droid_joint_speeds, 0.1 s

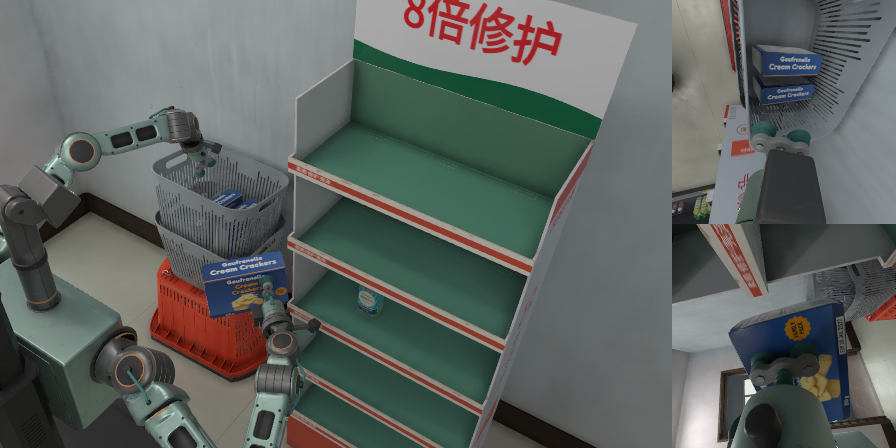R joints 124 116 79 140 22 -22 3, 390 -343 879, 68 73 0, 4 -3 -100, 0. L joints 123 3 40 49 54 -44 48, 743 145 805, 32 -5 -94, 94 -13 33, 40. Torso joints 353. Camera -457 -984 1991, 66 37 -65, 52 -85 5

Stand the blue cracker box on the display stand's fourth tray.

[-0.05, 0.35, 0.54, -0.30, 0.36, -0.51, 0.13, 1.00, -0.60, -0.45, -0.91, -1.31, -0.31, -0.87, 0.21, 0.00, 0.001]
